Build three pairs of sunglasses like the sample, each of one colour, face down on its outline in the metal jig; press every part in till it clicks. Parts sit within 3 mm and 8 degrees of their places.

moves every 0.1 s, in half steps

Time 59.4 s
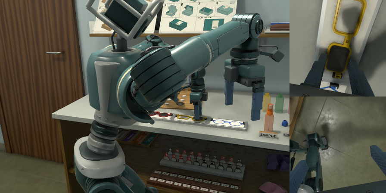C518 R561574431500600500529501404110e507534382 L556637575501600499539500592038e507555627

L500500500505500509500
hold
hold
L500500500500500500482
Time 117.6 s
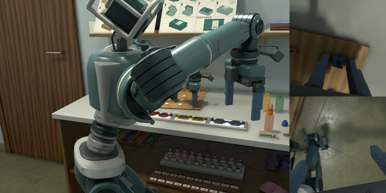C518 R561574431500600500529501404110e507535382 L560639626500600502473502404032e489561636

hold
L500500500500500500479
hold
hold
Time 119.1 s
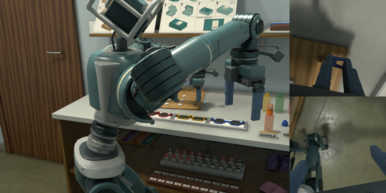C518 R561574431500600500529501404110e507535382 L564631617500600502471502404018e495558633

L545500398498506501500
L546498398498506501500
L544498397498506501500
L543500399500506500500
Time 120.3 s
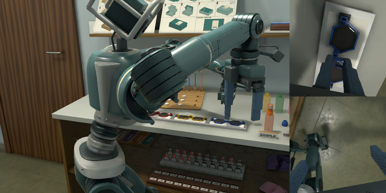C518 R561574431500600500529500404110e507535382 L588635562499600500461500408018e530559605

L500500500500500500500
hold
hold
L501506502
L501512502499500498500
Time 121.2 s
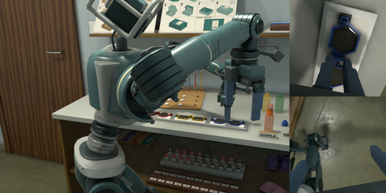C518 R561574431500600501529501404110e507534382 L588637562500600500461500408018e530561606

L500512500
L500516500
L500524500
L500530500
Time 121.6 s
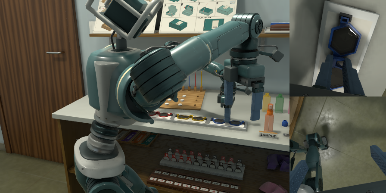C518 R560574431500600501529501404110e507534382 L588638562500600500461500408018e530561605

hold
hold
L500516500
L500504500
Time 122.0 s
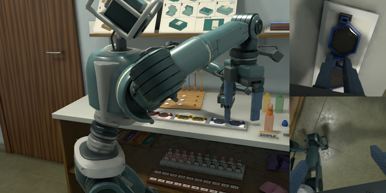C518 R560574431500600501529501404110e507535382 L588638562500600500461500408018e530561605

L500502500
L500500500
hold
hold
L500500500500500500510
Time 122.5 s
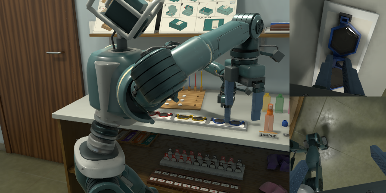C518 R561574431500600501529501404110e507535382 L588638562500600500461500408018e530561605

L500500500500500500509
hold
hold
L500490500
L500472500
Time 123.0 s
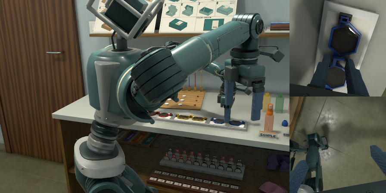C518 R561574431500600500529501404110e507534382 L588638562500600500461500408027e530561606

L500458500
L501458502
L501472502
L500488500
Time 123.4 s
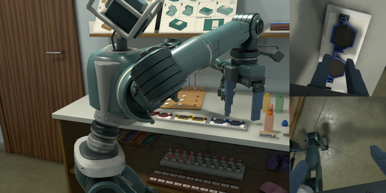C518 R561574431500600500529501404110e507534382 L588630562500600500461500408027e529557606

hold
hold
B499500499
B496500491
B490499475
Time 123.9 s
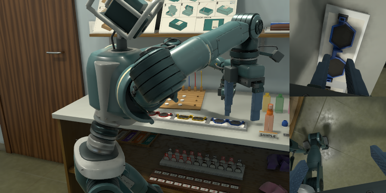C518 R560574431500600500528500404110e505534381 L588630561500600500460500408027e529557606

B482499458
B476498444
L497498499 B473498436
B472498432
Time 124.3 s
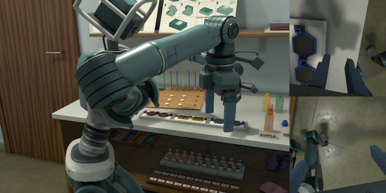C518 R539574415500600501514501401110e478534374 L587629539500600500446500416027e536557592

B473499435
B476499443
B482499457
B489499473
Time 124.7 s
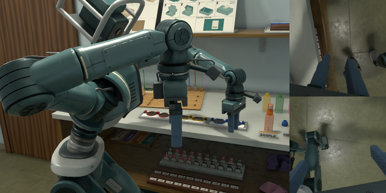C518 R513574401500600501497501400110e446535372 L581629516500600500433500426027e540557577

hold
hold
hold
hold
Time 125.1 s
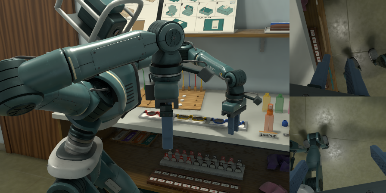C518 R511574400500600501495501400110e443535372 L581629514500600500432500427027e541557575

hold
L498498521501494497491
L495498547503484492500
L493496573503476487500
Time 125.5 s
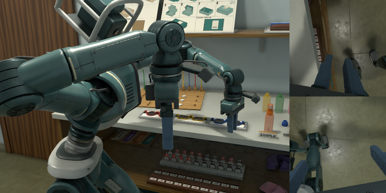C518 R511574400500600501495501400110e443534372 L580629519503600501436502423018e539556580

L490496590504472487500
L489496598505468484500
L488494600505466484500
L489494602505468484500
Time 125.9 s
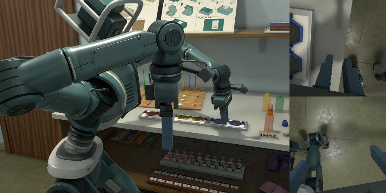C518 R511574400500600501495501400110e443534372 L578628539514599506456511411018e531553596

L489494602505468484500e447490568
L488496603505466484500e446494561
L488494603505466484500e442498559
L488494603506468486500
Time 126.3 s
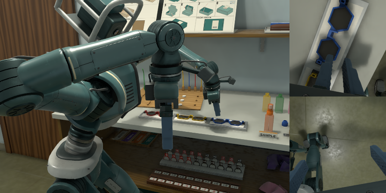C518 R511574400500600501495501400110e443534372 L576627561524596514481518404018e519552611

L488494600506468486500
L488494600505468484500
L486494604505466484500
L486494604505468484500
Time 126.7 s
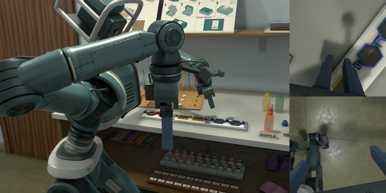C518 R511574400500600501495501400110e443535372 L573626583530592524507523403018e505556621

L488494603505468484500e437516535
L487494601505466484500e440514528
L486494604505466484500e444516522
L486494604507468483500
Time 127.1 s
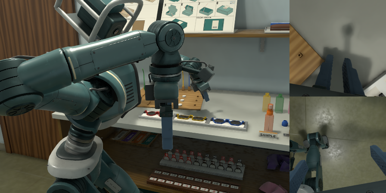C518 R511574400500600501495501400110e443535372 L571624605534587535533523409018e492559628

L488492603507468483500
L485494602506466486500
L485496602505466484500
L485498602505468484500
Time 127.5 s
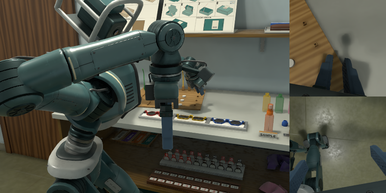C518 R511574400500600501495501400110e443535372 L568623627534581547557522421018e481564631

L483498603505468484500
L483498603505466484500
L485498602505468484500
L485498602505468484500
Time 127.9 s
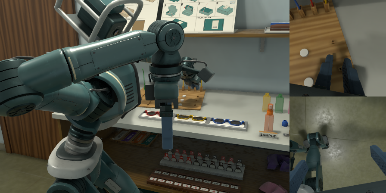C518 R511574400500600501495501400110e443535372 L565623647531576556575517436018e475566632

L482500601505468484500
L480502602505466484500
L482502601505466484500
L485502593505470484500
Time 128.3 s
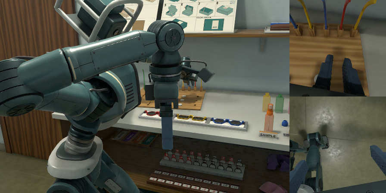C518 R511574400500600501495501400110e443535372 L561623672524570567591508459018e475567632

L487502581506474486500
L489502562503480489500
L492502542504486494500
L497500520
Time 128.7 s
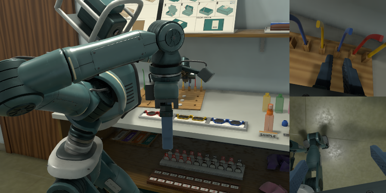C518 R511574400500600501495501400110e443535372 L559623685519567572596501473018e477566632

L498500505
L500500500500500500500
hold
L501502502
L508508516
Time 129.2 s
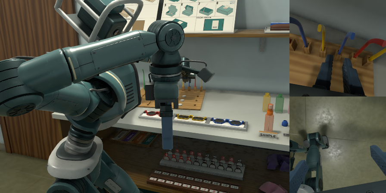C518 R511574400500600501495501400110e443535372 L559624687518566573597501475018e478566632

L514518531497500499500
L516524535
L514522531
L510518524
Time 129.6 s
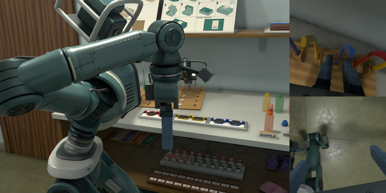C518 R511574400500600501495501400110e443535372 L562628694519567572597500475018e484566630

L505514518
L501510511
L501506506
hold
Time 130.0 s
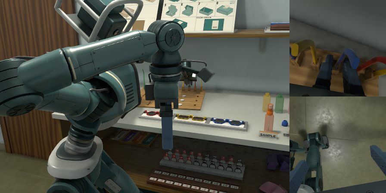C518 R511574400500600501495501400110e443535372 L562630696518567572597500475018e487567630

hold
L500500500500500500482
hold
hold
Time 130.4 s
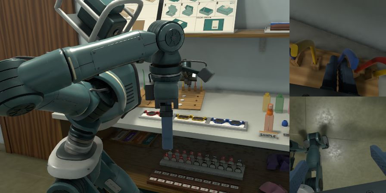C518 R511574400500600501495501400110e443535372 L562630696518567572597500475004e487567630

hold
hold
hold
L500480500
L500458500
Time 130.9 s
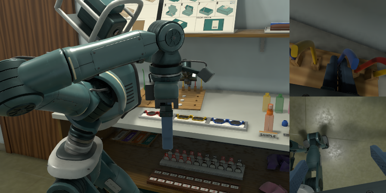C518 R511574400500600501495501400110e443535372 L562630696518567572597500475004e487566630

L499442498
L497442495
L493456472
L488470446
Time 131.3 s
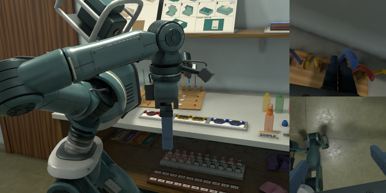C518 R511574400500600500495500400110e443535372 L562618694519567572597500475004e482565631

L491484417
L498496400
L511500393498502501500
L520502395498504501500
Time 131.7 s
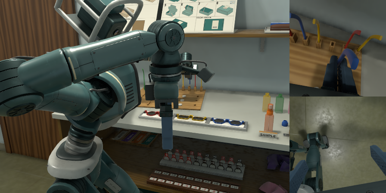C518 R511574400500600501495500400110e443535372 L561615674519567572597500474004e476566632

L528502392498504501500
L528502392499504503500
Re500500500 L529502391498504501500e546484490
L528500393498504501500
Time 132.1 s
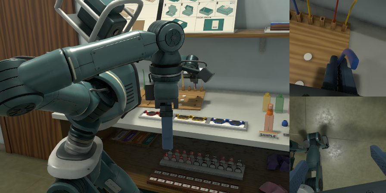C518 R511574400500600500495500400110e443535372 L567616651521567571596501471004e484564630

L528498393
L527502394498504501500
L528502396498504501500
L528500396498504501500
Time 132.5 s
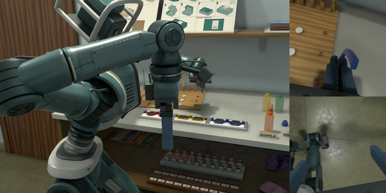C518 R511574400500600500495500400110e443535372 L572615628523568570595501468004e496561626

L526500392498504501500e573486463
L527500394e571482459
L528500396498504501500
L528504396498504501500
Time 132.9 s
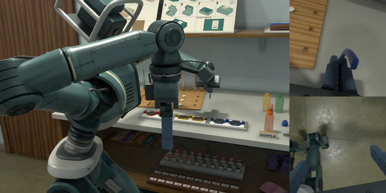C518 R511574400500600500495500400110e443534372 L578615605524568569594501466004e512559617

L528506396
L528508396500504500500
L528512393498506501500e564504431
L530514397e559502427
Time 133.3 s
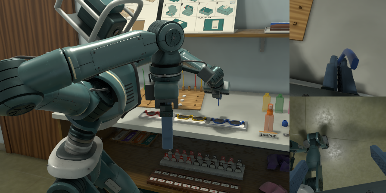C518 R511574400500600500495500400110e443534372 L584617582526569568593501463004e526559603

L541516405e558508416
L556516411499502498500
L566512428499504498500
L570508448
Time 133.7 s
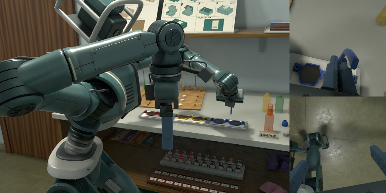C518 R511574400500600501495501400110e443535372 L595620563527569567593501462004e537562585

L559506470
L543504483
L521500494
hold
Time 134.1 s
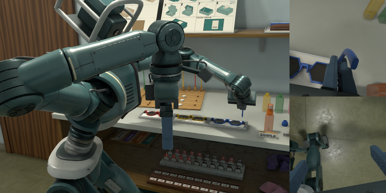C518 R511574400500600500495500400110e443535372 L604621558527569567592501462004e541564576

hold
L501500502
hold
L502508499
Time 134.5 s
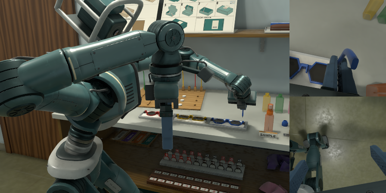C518 R511574400500600501495501400110e443535372 L604621559528569567592500461004e541564576

L504522498499500503500
L504526500
L503518501
L502510499
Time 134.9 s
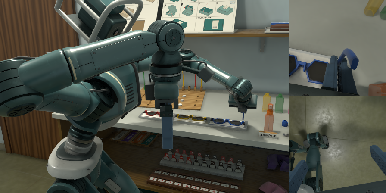C518 R511574400500600501495501400110e443535372 L605626558527570567592501462004e541566575

L500508500
L500512500
L500518500
L500520500
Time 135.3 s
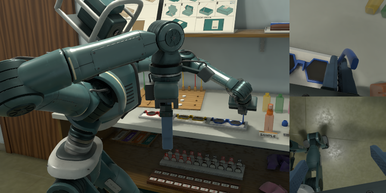C518 R511574400500600501495501400110e443535372 L605627558527570567592501462004e541567575

L500524500
L501526502
L501526502
L501520502
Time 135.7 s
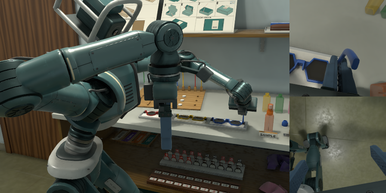C518 R510574400500600501495501400110e443535372 L605628558527569567592501462004e541568574

L501508502
L501502502
hold
hold
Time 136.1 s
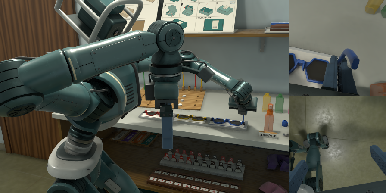C518 R511574400500600501495501400110e443535372 L605628558527570567592501461004e541567574

L501502502500498500510
hold
L500500500
hold
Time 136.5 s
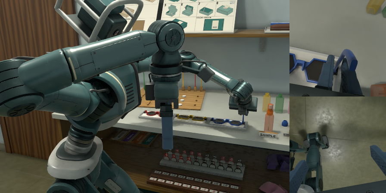C518 R511574400500600501495501400110e443535372 L605628558526570567593502462014e541567574

L498496496
L495486487
L487472475
L467470479
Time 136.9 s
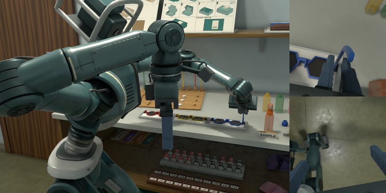C518 R511574400500600500495500400110e443535372 L604625556526570567593501462014e541566574

L447476493
L427486519500500500500e480474557
L415494541e474464567
L418500564e464472579
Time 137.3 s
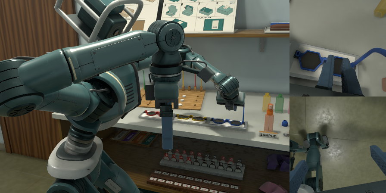C518 R511574400500600501495501400110e443535372 L589621559527570567592501462014e538560584

L429500581500498500500e454482586
L447500594500496500500e450490582
L459498600503496501504
L464498601503496501500
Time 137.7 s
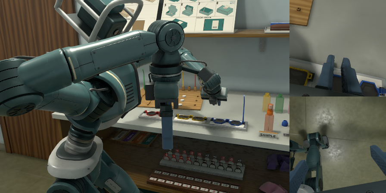C518 R511574400500600501495501400110e443534372 L577621578526569567593501463014e527557602

L467500602
L467500602500496500500
L466498601502496499500
L464498601503496501500
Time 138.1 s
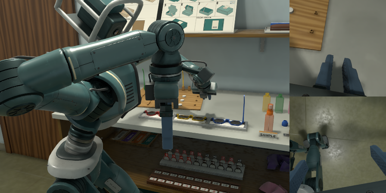C518 R511574400500600501495501400110e443534372 L570621600525569568594501465018e511558617

L466498601503496501500
L467498602e416508543
L466498601502496499500
L464498601
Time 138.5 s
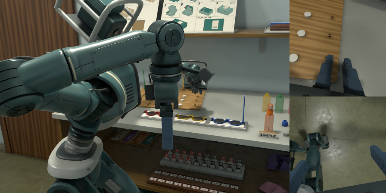C518 R511574400500600501495501400110e443535372 L563620621523568570595501468018e493561627

L464498601500496500500
L465498603
L468500600502498499500
L467502602504496498500
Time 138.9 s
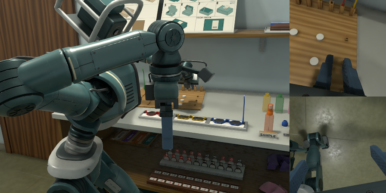C518 R511574400500600501495501400110e443535372 L556620643522568570595501470018e476566632

L466504601
L466504601502498499500
L467504602502496499500
L466506601e462516497
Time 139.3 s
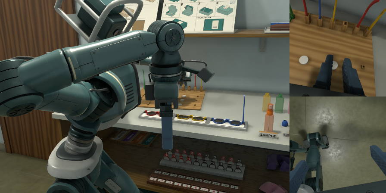C518 R511574400500600501495501400110e443535372 L549621663521567571596501472018e464569632

L467508598500498500500e467516497
L468510591502498499500e479512498
L473510579502496499500e493504499
L479506560e496500500
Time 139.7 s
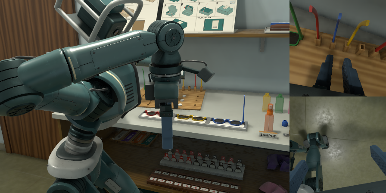C518 R511574400500600501495501400110e443534372 L542623685519567572597501474018e459572632

L487504540e500502500
L493502522
hold
hold
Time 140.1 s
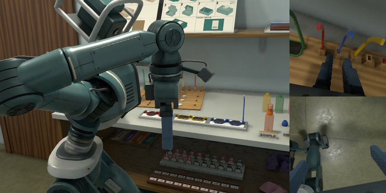C518 R511574400500600501495501400110e443534372 L540623691519566572597501475018e459572632

hold
hold
L506510517
L513518534
L514522540
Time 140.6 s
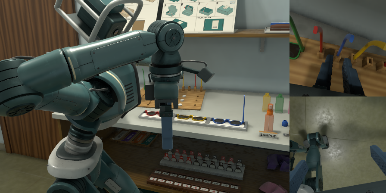C518 R511574400500600501495501400110e443534372 L542625694519566572597500475018e462571632

L511522535498500501500
L509520527
L506516517
L504510512
